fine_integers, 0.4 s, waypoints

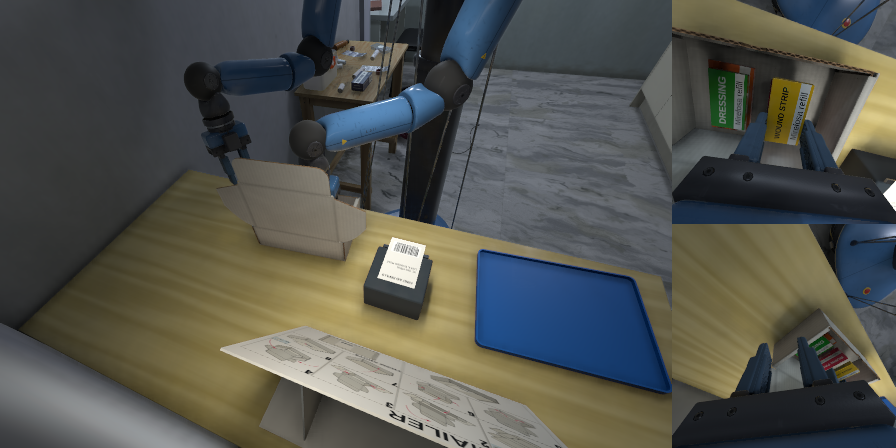R 540 -209 145, 9 22 -97, -97 23 -4, 36. L 486 4 69, -1 1 -100, -39 92 1, 44. Base. Camera 849 394 635, -48 -46 -75, -62 78 -7
53970,-20909,14456,-18175,22893,1703,3638,48562,389,6864,6216,-30745,-197,4426,0,0,0

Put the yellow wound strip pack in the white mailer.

53823,-20795,14467,-18055,22975,1772,3638,48602,356,2690,6145,-30795,-57,4323,13,28,-2
